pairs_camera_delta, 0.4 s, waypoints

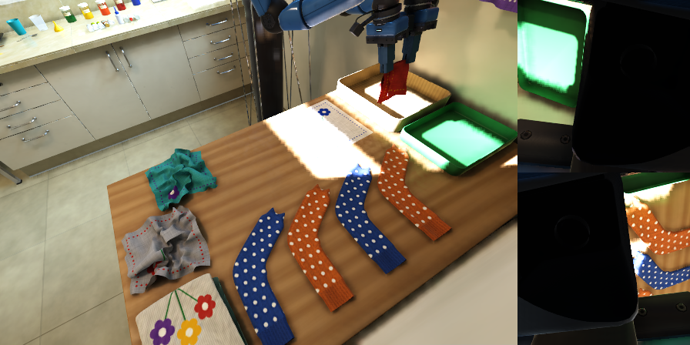R 373 -307 708, 31 76 57, 43 43 -80, 2. L 451 -343 730, 14 84 52, -43 -43 80, 2. Base. Camera 601, -8 -63 -77

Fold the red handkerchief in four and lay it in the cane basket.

R: position x=+23 y=+0 z=+0 rotation rx=-0.2 ry=+0.0 rz=-0.5 grip=-2 | L: position x=+22 y=-1 z=-1 rotation rx=+0.0 ry=-0.1 rz=-0.6 grip=-2 | base forward=+0 left=+0 turn_left=+0.0
